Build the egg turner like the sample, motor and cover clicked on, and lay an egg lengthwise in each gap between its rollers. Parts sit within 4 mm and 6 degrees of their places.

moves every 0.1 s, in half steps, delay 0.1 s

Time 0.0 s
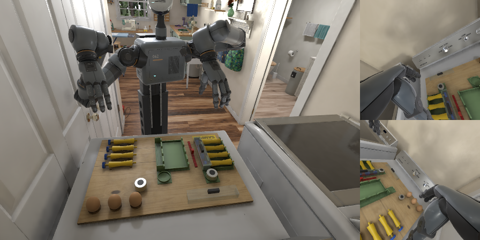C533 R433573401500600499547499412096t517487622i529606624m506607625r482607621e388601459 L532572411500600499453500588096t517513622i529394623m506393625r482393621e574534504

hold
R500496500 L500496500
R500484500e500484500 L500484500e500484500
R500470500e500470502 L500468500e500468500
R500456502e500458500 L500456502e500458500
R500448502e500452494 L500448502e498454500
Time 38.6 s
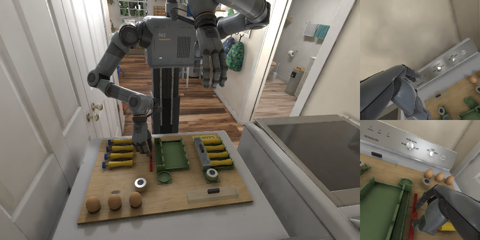C533 R471637404525597505484509402014t517525623i525567625m506543575r487540567e395590487 L519542386500600499473500596096t517513622i529394623m506393625r482393621e580504468

Re543538542
R502498502498500500500e547534541
Re551532540
R500500500e539522528
Re518510511
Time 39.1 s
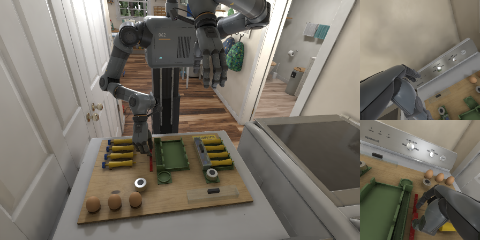C533 R472637404525597505484509402014t517525623i525567625m506543575r487540567e406599497 L519542386499600499473500596096t517513622i529394623m506393625r482393621e580504468

hold
hold
R500512500500504500500
R500522500500506498500
R500520500
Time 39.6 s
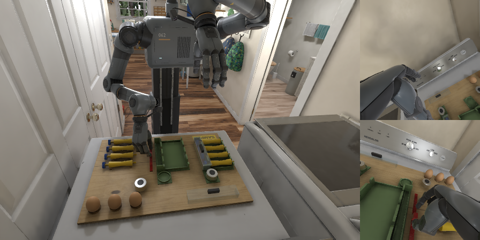C533 R471638404525597505483509402014t517525623i525567625m506543575r487540567e409600499 L519542386500600499473500596096t517513622i529394623m506393625r482393621e580505468

R498514500500502500500
R500508502
hold
R500500500
Rt500502500i500498500
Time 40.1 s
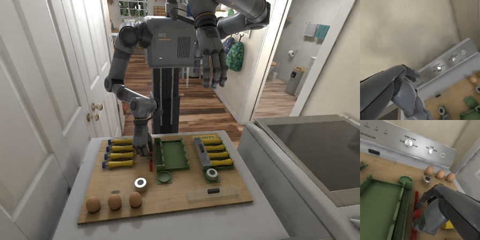C533 R471642404526597504481509402014t517525623i525567625m506543575r487540567e410601500 L519542386499600499473500596096t517513622i529394623m506393625r482393621e580505468

Rt500505500i499496500
hold
Rt500504500i499496500
Rt500504500i499496500
Rt500504500i499496500
Rt500504500i499495500
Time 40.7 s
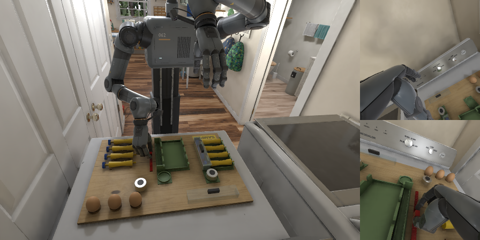C533 R471642404526597504481509402007t517530623i525563625m506543575r487540567e410601500 L519542386499600499473500596096t517513622i529394623m506393625r482393621e580505468

Rt500504500i499495500
Rt500501499i500498499
Rt501505499i500495498m500500498r500500499
Rt501509497i499492496m500500497r500500497
Rt501510497i499491496
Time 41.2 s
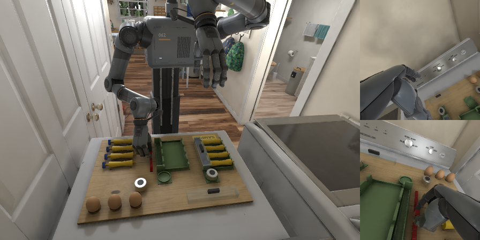C533 R471642404526597504481509402002t516533623i525559625m506543575r487540566e410601500 L519542386499600499473500596096t517513622i529394623m506393625r482393621e580505468

Rt501510497i499490497m500500497r500500497
Rt502509497m500500497r500500497
Rm500500497r500500497
Rm500500497r500500497
hold
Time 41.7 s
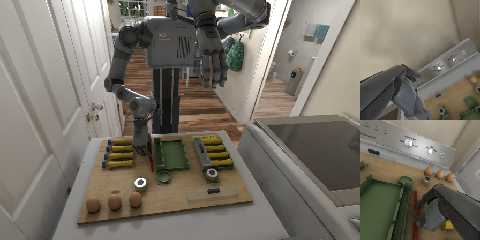C533 R471642404526597504481509402000t515534623i524558625m506544570r487540562e410601500 L519542386499600499473500596096t517513622i529394623m506393625r482393621e580505468

R500496500m500500497r500501497
R502478502
R506458501500502498500t503510498m500500497r500501498
R519450503502504498500
R531454505503506495500m500501498r500501499
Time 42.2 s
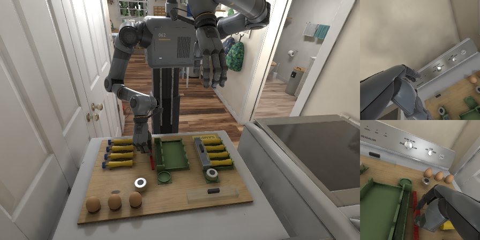C533 R472637404526596504481509402000t515534623i524558625m506544566r487541558e410601499 L519542386500600499473500596096t517513622i529394623m506393625r482393621e580505468

R539470506503508493500
R537488506503508495500
R523496502502506498500
hold
hold
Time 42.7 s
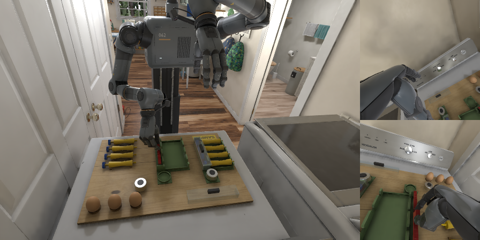C533 R480630405530595504475512404001t516534623i525558625m506545564r487542557e417603497 L519542386499600499473500596096t517513622i529394623m506393625r482393621e580505468

hold
hold
R498504502493498493500
R495506505488498488500
R493510507492498487500
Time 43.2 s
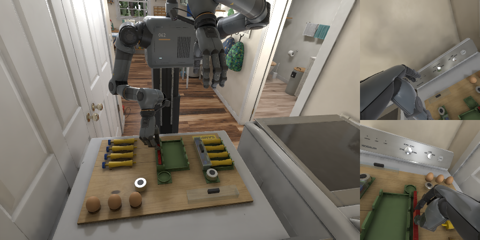C533 R480631405532595502475511404001t516534623i525558625m506545564r487542557e416603498 L519542386499600499473500596096t517513622i529394623m506393625r482393621e580505468

R493514507498498486500
R494522501503500483500e486494512
R495528497510500484500
R495532495510500486500
R495528495508500487500
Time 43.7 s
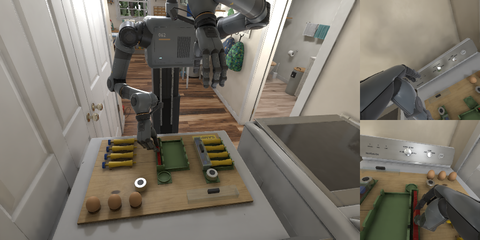C533 R479636406545589502478514403001t516534623i525558625m506545564r487542557e412601504 L519542386499600499473500596096t517513622i529394623m506393625r482393621e580505468

R498522498
R500512500t504509497i499490496m500500499r500501499
R498506500
R498504500499500506500
R502502502497500519500
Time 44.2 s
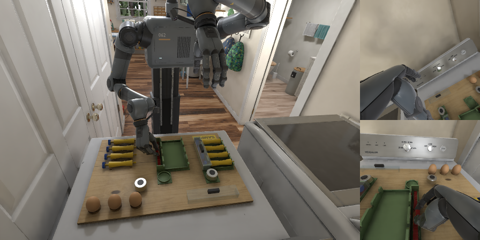C533 R479641405550586506479518404001t516534623i525558625m506545563r486543556e412601504 L519542386499600499473500596096t517513622i529394623m506393625r482393621e580505468

R511500502495500529500
R512500502495500531500
R512500502495500529500
R506502501497500517500
R502502500499500506500
